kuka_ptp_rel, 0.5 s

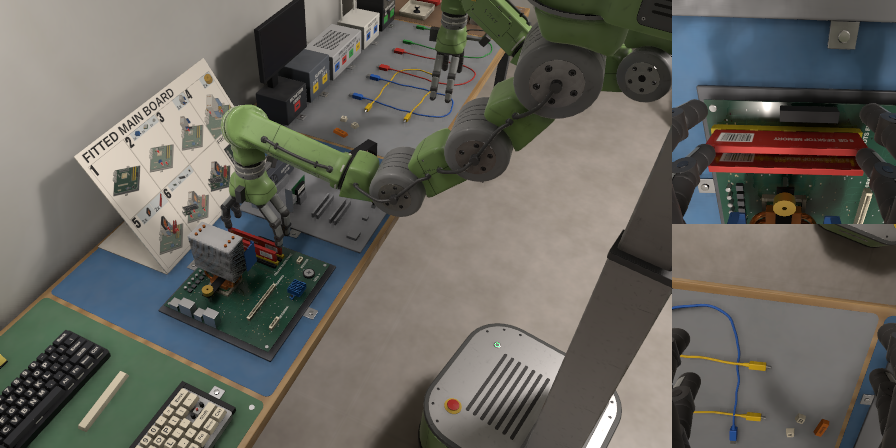R joints 6 -19 78 57 112 157 -3, 478 -237 160, 0 0 -100, -34 94 0, 126, tips 18 -74 147, 18 74 147, -18 74 147, -18 -74 147. L joints 18 31 3 72 130 132 125, 568 364 56, 0 3 -100, -98 -20 -1, 106, tips 18 61 147, 18 -61 146, -18 -61 147, -18 65 147. Torso joints 745. Base. Camera -148 957 930, 46 -56 -69, -78 -63 -2

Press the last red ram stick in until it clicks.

R: PTP_REL {A1 0.07, A2 -0.21, A3 0.09, A4 0.16, A5 0.02, A6 0.00, A7 -0.06}
L: PTP_REL {A1 -0.21, A2 -1.02, A3 0.87, A4 1.38, A5 -1.16, A6 1.54, A7 -0.80}
L: SET_middle({middle_x 0.0, middle_y -1.2, middle_z -0.4})
L: SET_ring({ring_x 0.0, ring_y -2.7, ring_z 0.1})
